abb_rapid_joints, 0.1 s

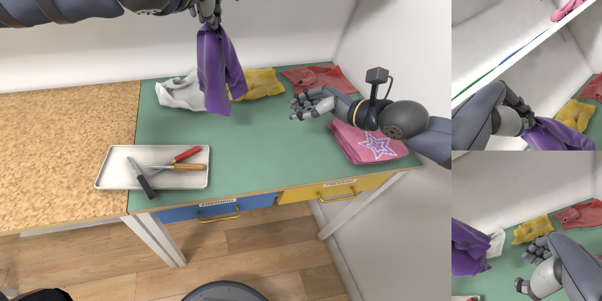R joints 61 63 -69 113 -117 27 -97, 567 -134 969, 10 84 -54, 99 -12 0, 34, tips 15 22 124, 21 71 125, 4 71 126, -12 72 121, -28 74 109. L joints 117 39 -96 114 48 -65 80, 596 69 1162, 50 -14 -86, -85 14 -52, 0, tips 14 -40 125, 19 -52 126, 4 -50 125, -12 -47 122, -28 -49 109. Torso joints 639. Base. Head 5 52. Camera 125 6 1343, 61 5 -79, 9 -100 0
T_ROB_R: MoveAbsJ [60.8,62.5,-68.6,112.9,-116.6,26.6,-96.8], vmax, fine, tool0;
T_ROB_R: g_MoveTo 34.1;
T_ROB_R: Set_thumb [15.0,22.0,124.2];
T_ROB_R: Set_index [21.0,71.2,125.2];
T_ROB_R: Set_middle [3.8,71.0,125.8];
T_ROB_R: Set_ring [-12.1,72.2,121.3];
T_ROB_R: Set_little [-27.8,73.8,109.2];
T_ROB_L: MoveAbsJ [116.7,39.2,-96.3,114.1,48.3,-64.9,80.2], vmax, fine, tool0;
T_ROB_L: g_MoveTo 0.0;
T_ROB_L: Set_thumb [14.1,-39.8,125.2];
T_ROB_L: Set_index [19.4,-52.4,126.1];
T_ROB_L: Set_middle [3.7,-50.4,125.2];
T_ROB_L: Set_ring [-12.2,-46.7,121.7];
T_ROB_L: Set_little [-27.7,-49.1,109.4];
Set_torso [638.9];
Set_base [0.0,0.0,0.0];
Set_head [4.9,51.9];

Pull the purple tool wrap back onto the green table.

T_ROB_R: MoveAbsJ [58.7,62.1,-66.3,115.0,-124.6,29.1,-88.7], vmax, fine, tool0;
T_ROB_R: g_MoveTo 34.0;
T_ROB_R: Set_thumb [15.4,22.0,123.8];
T_ROB_R: Set_index [20.8,70.8,125.0];
T_ROB_R: Set_middle [3.8,71.1,125.8];
T_ROB_R: Set_ring [-12.2,72.1,121.4];
T_ROB_R: Set_little [-27.8,73.7,109.2];
T_ROB_L: MoveAbsJ [117.6,35.1,-96.6,112.8,48.4,-72.4,85.4], vmax, fine, tool0;
T_ROB_L: g_MoveTo 0.1;
T_ROB_L: Set_thumb [17.2,-64.3,115.5];
T_ROB_L: Set_index [19.5,-37.2,119.9];
T_ROB_L: Set_middle [4.3,-45.2,122.7];
T_ROB_L: Set_ring [-12.1,-47.5,121.7];
T_ROB_L: Set_little [-27.7,-49.3,109.4];
Set_base [-0.1,0.0,0.0];
